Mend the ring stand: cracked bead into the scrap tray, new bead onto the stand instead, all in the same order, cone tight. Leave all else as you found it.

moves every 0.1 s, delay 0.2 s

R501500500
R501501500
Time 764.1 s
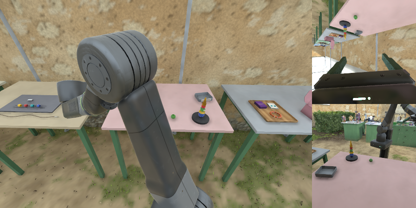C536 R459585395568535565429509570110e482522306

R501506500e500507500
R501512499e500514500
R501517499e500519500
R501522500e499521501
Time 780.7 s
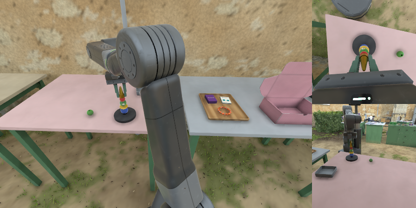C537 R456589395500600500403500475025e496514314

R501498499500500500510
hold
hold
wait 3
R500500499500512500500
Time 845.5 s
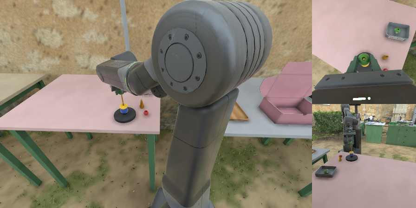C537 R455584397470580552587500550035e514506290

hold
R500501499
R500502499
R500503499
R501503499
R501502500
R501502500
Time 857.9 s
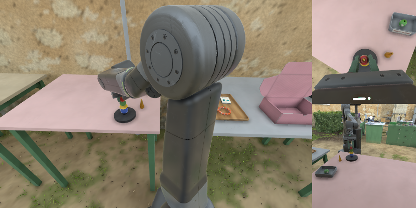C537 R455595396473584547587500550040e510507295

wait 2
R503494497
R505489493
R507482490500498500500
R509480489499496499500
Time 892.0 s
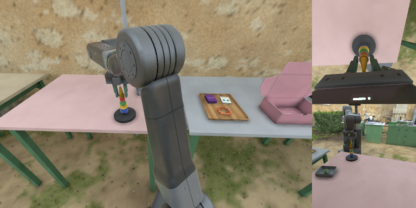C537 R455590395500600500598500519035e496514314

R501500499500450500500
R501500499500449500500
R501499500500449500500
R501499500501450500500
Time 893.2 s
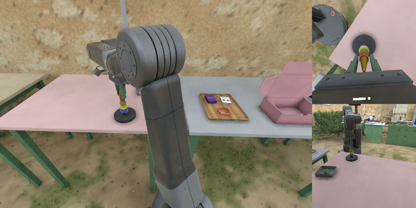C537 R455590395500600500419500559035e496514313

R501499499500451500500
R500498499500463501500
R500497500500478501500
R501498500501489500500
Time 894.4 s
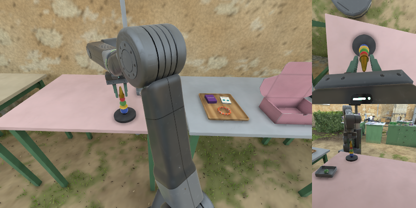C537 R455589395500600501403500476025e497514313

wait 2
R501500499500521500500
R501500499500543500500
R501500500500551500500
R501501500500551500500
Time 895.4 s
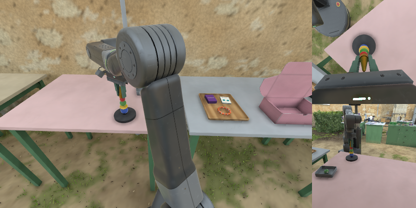C537 R455589395500600501428500569025e496514313

R501501500500551500500
R501501500500551500500
R501501500500551500500
R501501499500552500500
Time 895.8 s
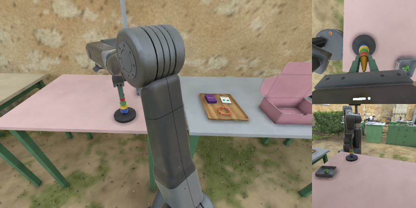C537 R455589395501600500498500600025e496514314

R501501499500552500500
R501501499500551500500
R501501499500551500500
R501501499500551500500
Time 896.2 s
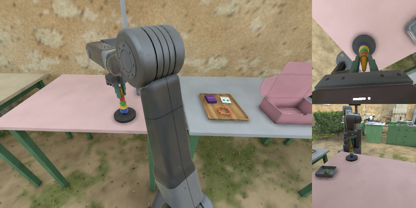C537 R455589395501600499569500572025e496514314

R501501499500551500500
R501501499500552500500
R501501499500552500500
R501501499500551500500
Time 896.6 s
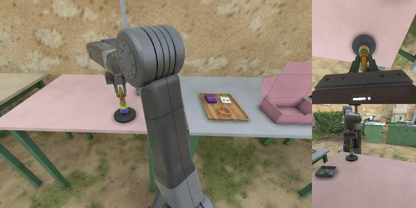C537 R455590395500600499600500503025e496514314

R501501499500551500500
R501501499500551500500
R501501499500552500500
R501501499500552500500
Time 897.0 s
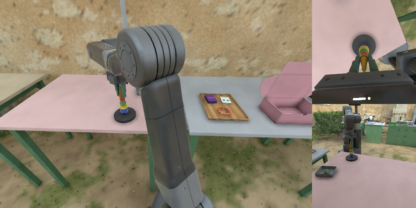C537 R455590395500600499573500431025e496514314

R501501499500551500500
R501501499500551500500
R501501499500551500500
R501501499500548500500
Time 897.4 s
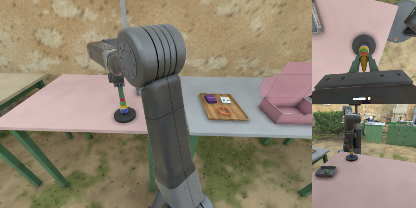C537 R455590395499600500503500400025e497514313

R501501499500530500500
hold
hold
R501501499500500500500
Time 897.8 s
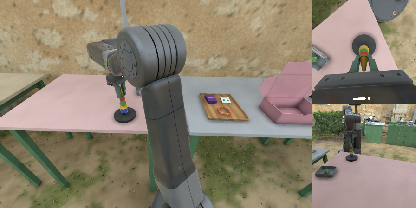C537 R456590395499600500450500414025e497514313

hold
R501499499
hold
hold
hold
R501499499500500500510
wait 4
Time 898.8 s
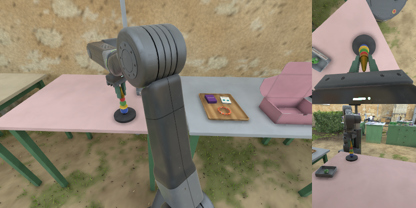C537 R456590395499600500449500414025e497514313

hold
R500500500500498500500
R500501500500482500500
R501501499500463500500
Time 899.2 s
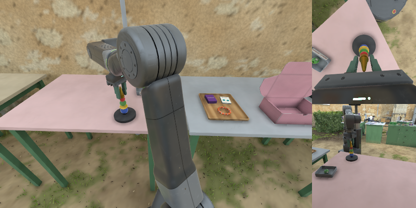C537 R456589395499600500449500414035e497514313

R501500499500453500500
R501500499500450500500
R501500499500449500500
R501499499500449500500
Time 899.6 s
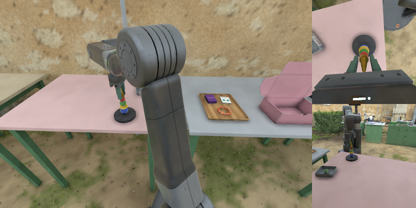C537 R456590395500600500503500400035e497514313

R501499500500450500500
R501499500500450500500
R501500499500450500500
R500500499500450500500
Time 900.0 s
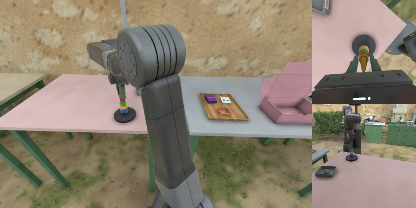C537 R456590395500600500572500431035e496514314

R500499499500450500500
R501499499500450500500
R501499499500450500500
R501500500500449500500
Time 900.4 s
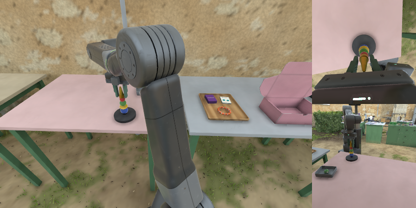C537 R455590395500600500600500500035e496514314

R501500500500449500500
R501499499500450500500
R501499499500450500500
R501499499500450500500
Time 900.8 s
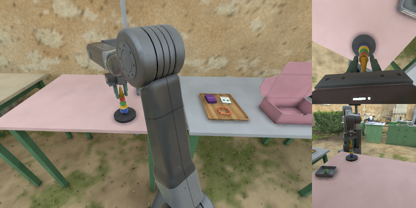C537 R456590395500600500571500570035e496514314

R500500500500450500500
R500499500501450500500
R501499499501450500500
R501499499500449500500
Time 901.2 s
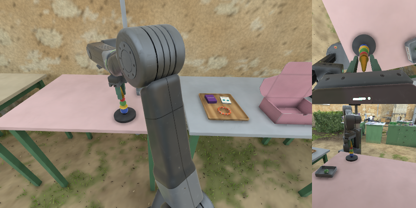C537 R456590395501600500503500600035e496514314

R500499499500449500500
R500500500500451500500
R501499499500463500500
R501498500500478500500
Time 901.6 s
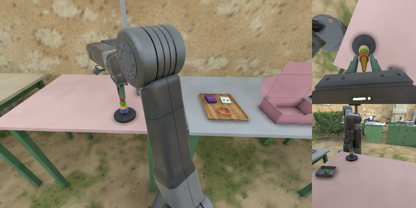C537 R455590395500600501433500574035e496514313

R501498500500490500500
R501499499500497500500
hold
R500499499500500500479
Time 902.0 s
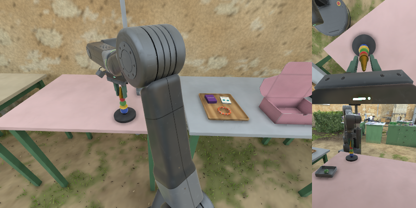C537 R456590395500600500414500551035e496514313

hold
hold
hold
hold
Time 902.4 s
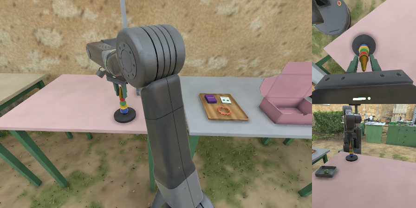C537 R455590395500600500414500550035e496514313

hold
hold
hold
R501500500501523501500
R501500500501545500500
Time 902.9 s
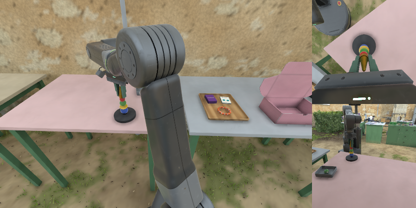C537 R455590395500600500414500550025e496514313

R501501500500552500500
R501501500500553500500
R501501500500554500500
R501501499500554500500
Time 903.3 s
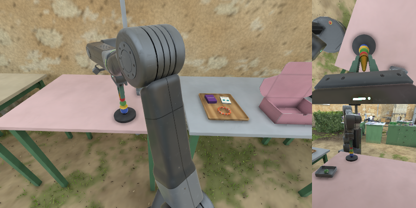C537 R455590395501600500470500595025e496514314

R501501499500553500500
R501501499500553500500
R501501499500553500500
R501501499500553500500
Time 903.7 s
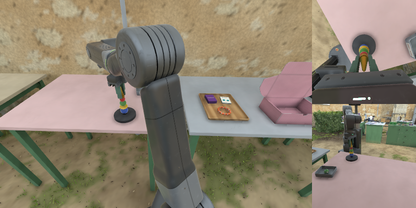C537 R455590395501600500549500587025e496514314

R501501499500553500500
R501501499500554500500
R501501499500554500500
R501501500500551500500
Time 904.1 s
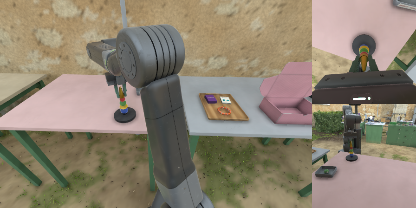C537 R455590395500600499597500524025e496514314

R501501500500538500500
R501501499500524500500
R501501499500518500500
R501501499500518500500
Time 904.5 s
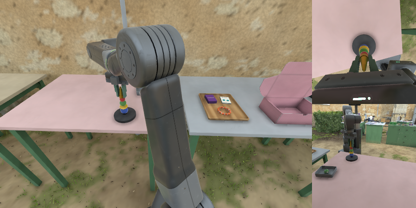C537 R455590395500600499594500466025e496514314

R501501499500518500500
R501501499500517500500
R501501499500517500500
R501501499500518500500
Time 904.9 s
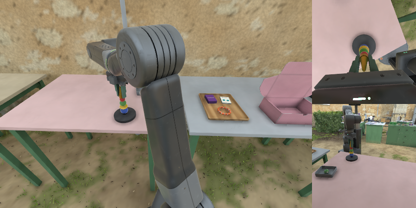C537 R455590395500600499582500443025e496514314

R501501499500518500500
R501501499500518500500
R501501499500518500500
R501501499500517500500
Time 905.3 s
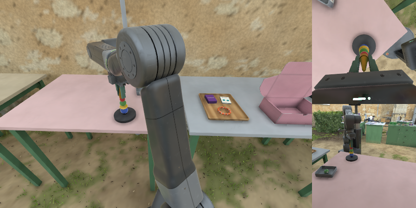C537 R455590395500600500564500423025e496514314

R501501500500514500500
R501501500500510500500
R501501499500507500500
R501501499500507500500
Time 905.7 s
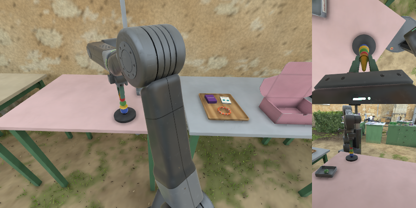C537 R455590395500600500549500413025e496514314

R501501499500508500500
R501501499500508500500
R501499499500499500500
hold
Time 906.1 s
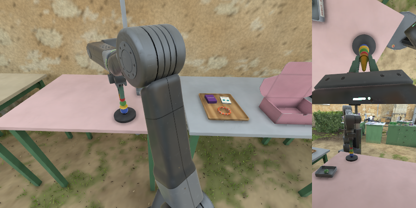C537 R455590395500600500541500409026e496514313

hold
hold
hold
R501499499500506500500
R501500499500512500500
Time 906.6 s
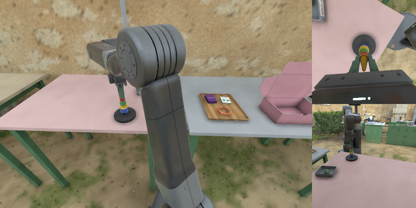C537 R455590395500600500544500410025e497514313

R501500499500516500500
R501500499500515500500
R501500499500510500500
hold
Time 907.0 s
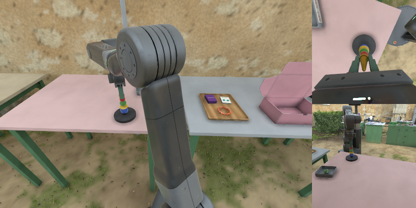C537 R455590395500600500527500404027e497514313

hold
R501500499500501500519
hold
hold
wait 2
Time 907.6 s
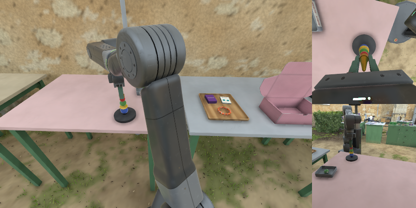C537 R455590395500600500524500403035e497514313

hold
R500498500
R500494500500498500500
R501488499500495500500
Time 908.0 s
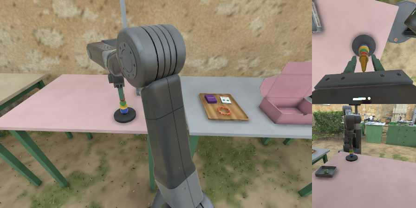C537 R455590395500600500523500403046e496514313

R501477499500490500500
R501468499500485500500
R502467498501483500500
R502471498502483500540
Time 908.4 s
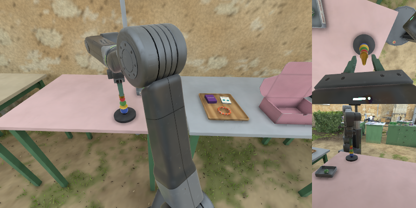C537 R455581395500600500538500407046e497513313

R503481496503483499540
R505491494504483498540
R506497492506484498540
R506501491507484499540
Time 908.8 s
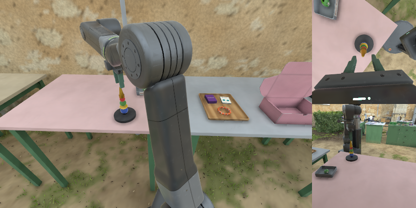C537 R457572393501600504560503420054e499512309

R507502492507483499534
R507502492507483498500
R506502492507484498500
R505503491507484498500
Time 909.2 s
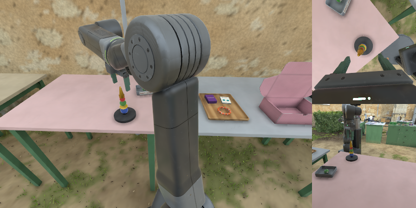C537 R459573390501599515579509439092e504509301

R506503491507484498500
R506502491507483498500
R506501492507483499500
R506502492506484499500
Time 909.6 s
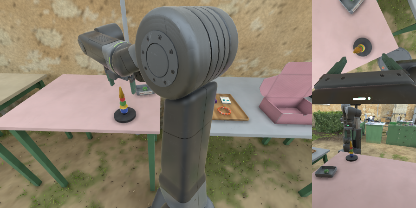C537 R461574386499597526592511462109e510507293

R506502492506484498500
R505502491507484498500
R505502491507484498500
R505502491507483498500
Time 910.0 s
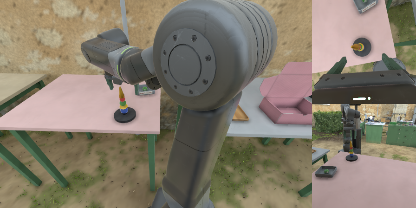C537 R463575383493594534599511488109e516506286

R505502491507483499500
R505502491507484499500
R505502492507484498500
R505502492507483498500
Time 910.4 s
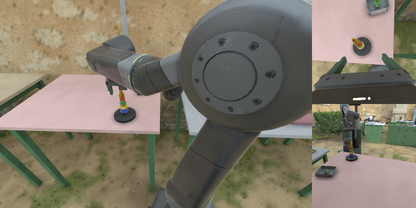C537 R465576379486590542599509514109e523506279

R505502491506484498500
R505502491506485499500
R503502493505487499500
R503501494504490499500
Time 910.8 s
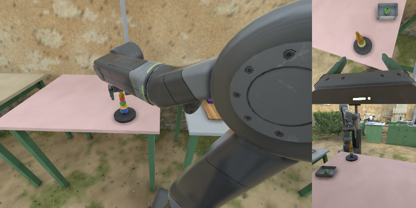C537 R467578376477586546592503539109e528506273

R502501496503493499500
R502500497502496500500
R501500499501498500500
hold
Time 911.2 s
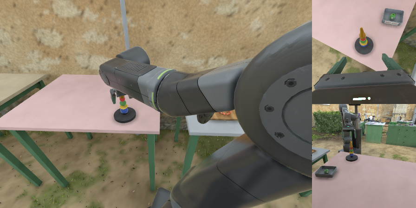C537 R468578374473584547587500549109e531507270

hold
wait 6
R500500501
hold
hold
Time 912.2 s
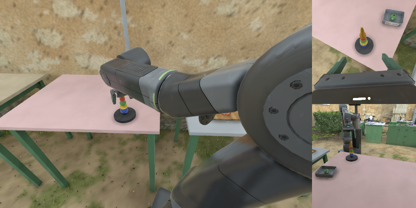C537 R468578374473584547587500550109e531506270

R501500500
hold
hold
hold
